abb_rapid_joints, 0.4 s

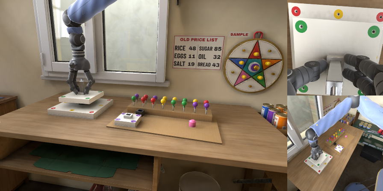R joints 106 16 -117 97 -67 11 82, 772 1 958, 2 -2 -100, 3 100 -2, 28, tips 0 -26 176, 15 25 178, -15 25 178. Torso joints 740. Base. Camera -104 -498 1196, 95 17 -26, 19 -98 2
MoveAbsJ [106.1,15.9,-117.2,97.3,-66.6,11.0,81.6], vmax, fine, tool0;
g_MoveTo 28.3;
Set_thumb [0.0,-25.8,175.6];
Set_index [15.2,25.0,177.7];
Set_middle [-15.2,24.9,177.5];
Set_torso [740.0];
Set_base [0.0,0.0,0.0];

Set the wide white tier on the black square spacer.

MoveAbsJ [105.8,16.0,-117.3,97.4,-66.4,10.6,81.6], vmax, fine, tool0;
g_MoveTo 33.1;
Set_thumb [0.0,-29.2,176.0];
Set_index [15.2,28.0,177.8];
Set_middle [-15.2,27.9,177.6];
